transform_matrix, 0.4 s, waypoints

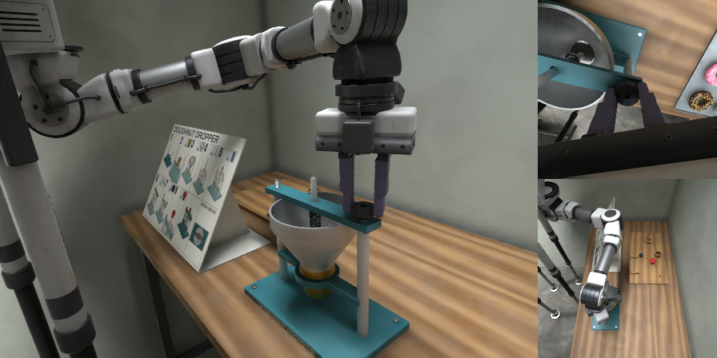R 371 -567 224, -1 1 -100, 22 -98 -1, 28. Base. Camera -12 -739 399, 72 62 -31, 63 -77 -8
matrix: 0.976 0.219 -0.010 0.371 0.219 -0.976 0.008 -0.567 -0.008 -0.010 -1.000 0.224; gripper: 0.028
base: 0.000 0.000 0.000

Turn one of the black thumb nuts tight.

matrix: 0.789 -0.615 -0.007 0.370 -0.615 -0.789 0.004 -0.566 -0.008 0.001 -1.000 0.224; gripper: 0.000
